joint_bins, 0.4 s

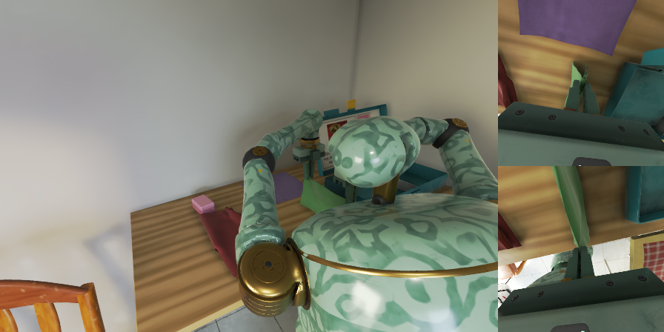R joints 138 31 -84 123 -100 114 -138, 426 -89 124, 0 0 -100, 25 -97 0, 3. L joints 133 -5 -93 51 150 -122 113, 631 -40 124, 0 0 -100, 24 -97 0, 8. Torso joints 88. Base. Camera -150 305 544, 91 -14 -40, -18 -98 -8

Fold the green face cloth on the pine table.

132 132 128 126 130 132 121 13 130 121 129 116 132 122 127 12 128 128 128 128
